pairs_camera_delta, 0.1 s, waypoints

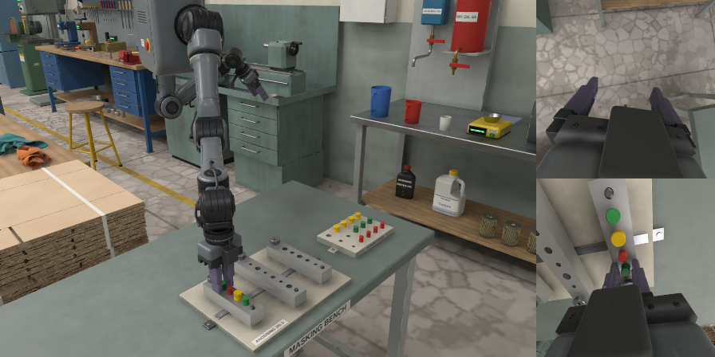R -108 250 1062, 2 92 39, -71 29 -64, 25. L -37 -375 2014, 52 65 55, 44 35 -83, 94. Base. Camera 1526, -2 -92 -39

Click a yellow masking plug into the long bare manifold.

R: position x=+0 y=-6 z=-1 rotation rx=+0.0 ry=-0.4 rz=-0.1 | L: position x=+0 y=+0 z=+0 rotation rx=-0.3 ry=+0.0 rz=+0.2 | base forward=+0 left=+0 turn_left=+0.0
